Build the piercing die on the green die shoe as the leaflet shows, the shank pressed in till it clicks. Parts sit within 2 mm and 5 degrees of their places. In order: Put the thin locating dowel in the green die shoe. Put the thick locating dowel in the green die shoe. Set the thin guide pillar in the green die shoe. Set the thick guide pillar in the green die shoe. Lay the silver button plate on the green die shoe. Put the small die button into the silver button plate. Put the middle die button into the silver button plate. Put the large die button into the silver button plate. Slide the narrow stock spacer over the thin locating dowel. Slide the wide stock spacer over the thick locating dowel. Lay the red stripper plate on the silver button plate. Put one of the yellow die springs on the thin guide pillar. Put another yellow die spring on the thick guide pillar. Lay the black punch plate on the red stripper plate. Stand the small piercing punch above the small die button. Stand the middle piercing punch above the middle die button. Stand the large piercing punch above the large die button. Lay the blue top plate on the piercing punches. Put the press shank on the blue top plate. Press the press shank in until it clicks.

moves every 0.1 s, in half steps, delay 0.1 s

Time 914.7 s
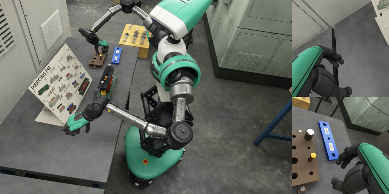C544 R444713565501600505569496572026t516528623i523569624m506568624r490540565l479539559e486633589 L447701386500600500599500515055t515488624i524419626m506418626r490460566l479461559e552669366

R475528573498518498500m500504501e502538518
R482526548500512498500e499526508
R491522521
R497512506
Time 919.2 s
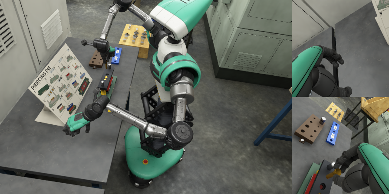C544 R460696515500600506515494599009t515533624i524557625m506557625r490543556l478542551e480619562 L447701386500600500599500515055t515488624i524419626m506418626r490460566l479461559e552669366

R504532486t501511497i498493498m500495499
R500520500t501509498i498494498m500496499
hold
hold
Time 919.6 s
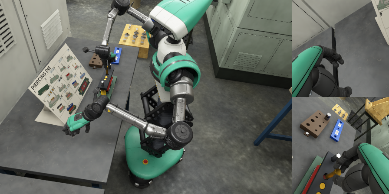C544 R461702512501600505512495599010t515532624i524557626m506557626r490543556l478542551e477622556 L447701386500600500599500515055t515488624i524419626m506418626r490460566l479461559e552669366

Ri499494498
hold
R501500504496500503500
R503502508493500505500
R503504506
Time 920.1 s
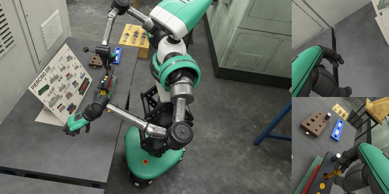C544 R461702512500600504512496599010t515532624i524557626m506557626r490543556l478542551e478622557 L447701386500600500599500515055t515488624i524419626m506418626r490460566l479461559e552669366

R501504504498500500500
R500506500
R500508500
R500506500
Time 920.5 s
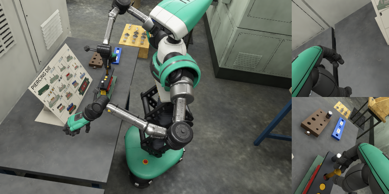C544 R461703513499600502512499599010t515532624i524557626m506557626r490543556l478542551e478622559 L447701386500600500599500515055t515488624i524419626m506418626r490460566l479461559e552669366

R500504500
hold
hold
hold
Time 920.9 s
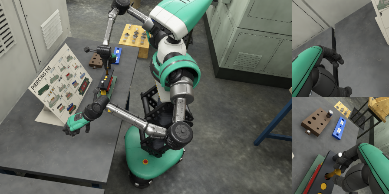C544 R461704512499600502512498599010t515532624i524557626m506557626r490543556l478542551e477623559 L447701386500600500599500515055t515488624i524419626m506418626r490460566l479461559e552669366

hold
R502502500498500500500
R502504500t500509497m501496498
R500506500
R500508500
R500508500
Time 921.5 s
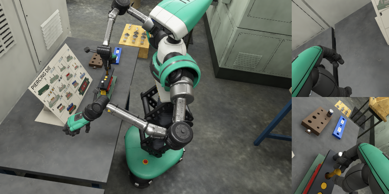C544 R461705512499600501512499599010t515532624i524557626m506557626r490543556l478542551e477623559 L447701386500600500599500515055t515488624i524419626m506418626r490460566l479461559e552669366

R500506500
hold
hold
hold
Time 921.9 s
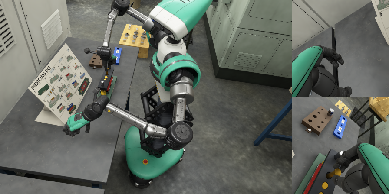C544 R461707512499600501512499599010t515532624i524557626m507557626r490543556l478542551e477624559 L447701386500600500599500515055t515488624i524419626m506418626r490460566l479461559e552669366

R500498500500500502500t500511497
R500500502
R502504502498500502500i498493498
R502508500t501511497m499495498
R500510500i498493497
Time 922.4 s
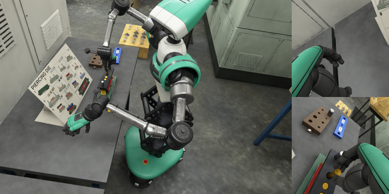C544 R461707513498600500512500599010t515532624i524557626m507557626r490543556l478542551e477624559 L447701386500600500599500515055t515488624i524419626m506418626r490460566l479461559e552669366

R500514500t501512497
R500518500
R500520500t501509497i499494498m500496498
R500520500
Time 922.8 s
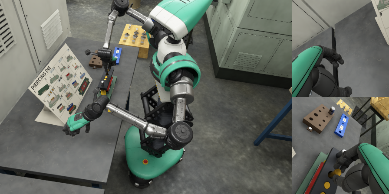C544 R461710513498600500512500599009t515532624i524557625m506557626r490543556l478542551e476626559 L447701386500600500599500515055t515488624i524419626m506418626r490460566l479461559e552669366

R500516500
R500512500
R502510500
hold
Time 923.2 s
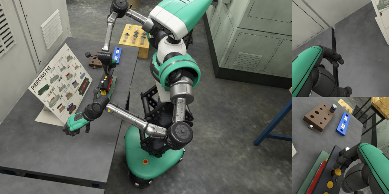C544 R461714513498600500512500599010t515532624i524557625m506557625r490543556l478542551e475628558 L447701386500600500599500515055t515488624i524419626m506418626r490460566l479461559e552669366

hold
hold
Rt500505499i499497499m500498499
R500498500t499500500i500499500m500499500
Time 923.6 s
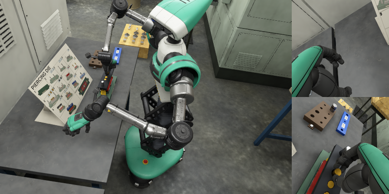C544 R461715513498600500512500599010t515532624i524557625m506557625r490543556l478542551e475628558 L447701386500600500599500515055t515488624i524419626m506418626r490460566l479461559e552669366

R500496500t500499500i500501500m500501500
R500492500t500499500i500502500m500502500
R500474500t500498500i500503500m500503500
R502454502500502500500t500498500i500503500m500503500
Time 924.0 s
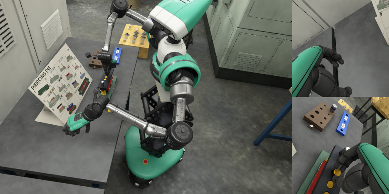C544 R461714513498600500512500599013t514530624i524559626m506558626r490543556l478542551e475628558 L447701386500600500599500515055t515488624i524419626m506418626r490460566l479461559e552669366

R502436520500510500500t500492500i500510500m500511500r500499504l501498502e519468526
R501432540500518500500t501487500i500515500m500515500l501497503e525468545
R503456561500528500500t501483500i499518500m500519500r500498507l500498505e525480557
R505490575500534498500t500481500i499519500m500518500
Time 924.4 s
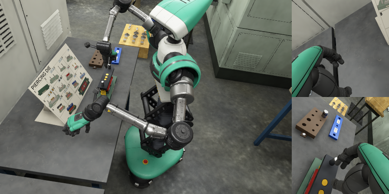C544 R462701518498600500521501598035t515521624i524571626m506571626r490542559l479539553e479622564 L447701386500600500599500515055t515488624i524419626m506418626r490460566l479461559e552669366

R504514581500536498500t500481500i500518499m500518499r500500503l500500502
R504524581502538500500i500514499m500514499r500500502l501500502
R504528581502538500500t500494500i500508500r500500502
R504530581500536498500
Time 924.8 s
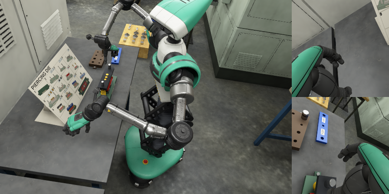C544 R463704536498600501547500588076t515500624i524592625m506592625r490541564l479539557e484624579 L447701386500600500599500515055t515488624i524419626m506418626r490460566l479461559e552669366

R504530581500536498500l500500502
R504530581500538500500r500499501e533522556
R502530579500538500500l500500502e537524557
R502530579500538500500e539548561
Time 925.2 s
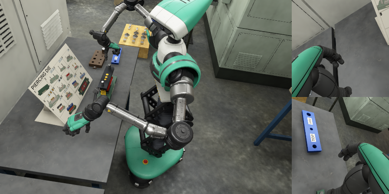C544 R464711553499600500570501572078t515500624i524594626m506594625r490540566l479539559e491629593 L447701386500600500599500515055t515488624i524419626m506418626r490460566l479461559e552669366

R504530579502536500500e545560564
R504530581502536500500e549560558
R504530581500536500500e550558550
R504530581500538500500e547548540
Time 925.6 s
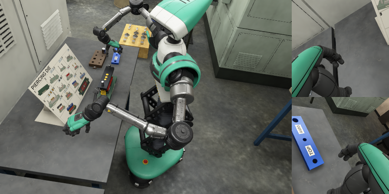C544 R465717571499600500587500550078t515500624i524594626m506594625r490540566l479539560e501641606 L447701386500600500599500515055t515488624i524419626m506418626r490460566l479461559e552669366

R504530579500538500500e546538534
R504530579500536500500e541532523
R502530579500536500500e538530521 Le502502500
R502530579500536500500e533526514
